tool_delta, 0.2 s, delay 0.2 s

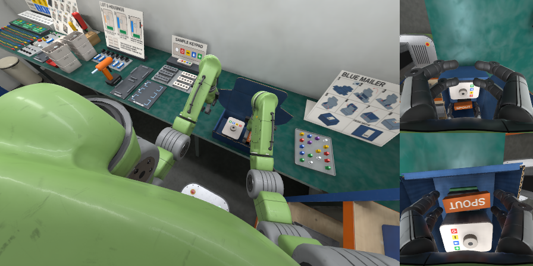R 282 655 333, 12 99 -7, -51 0 -86, 101, tips 19 -58 147, 18 59 147, -18 59 146, -18 -59 147. L 46 569 459, 4 100 7, 47 -8 88, 26, tips 18 21 130, 18 -21 131, -18 -21 131, -18 21 130. Base. Camera 721, 0 88 47, 100 0 0

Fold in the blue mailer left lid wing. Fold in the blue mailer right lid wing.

R502500486500500500499t500500500i500499500m500500500r500500500 L500500500500500500499t500499500i500500500m500500500r500500500 B500500500
